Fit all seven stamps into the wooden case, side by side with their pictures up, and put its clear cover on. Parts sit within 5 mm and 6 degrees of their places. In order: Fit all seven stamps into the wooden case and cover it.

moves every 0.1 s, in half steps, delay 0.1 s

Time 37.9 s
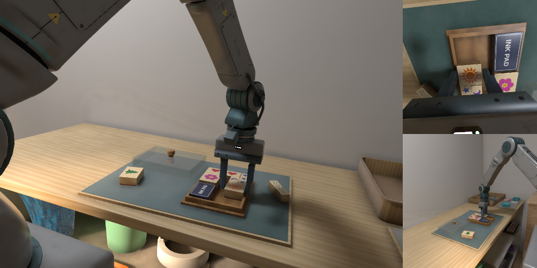C514 R526569407500600500405500531052e481448365

R519472505500490500500
R544480512500480500500
R576490521500468500500
R597498527500458500484
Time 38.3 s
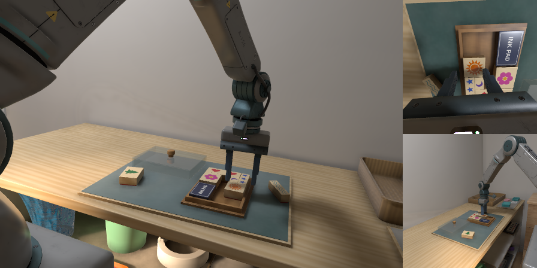C514 R530564409501600500403501523052e483448363

R605500530500454500500
R588500525500462500500
R560500516500474500500
R531500510502486499500
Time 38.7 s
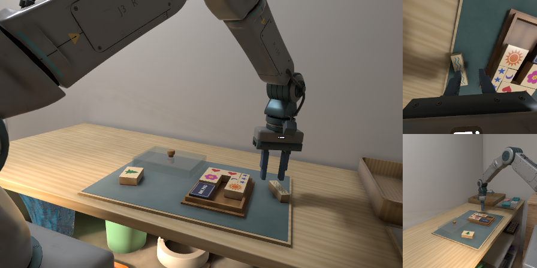C514 R551564414500600500400500492036e496460364

R513500502502494499500
hold
R498500501
hold
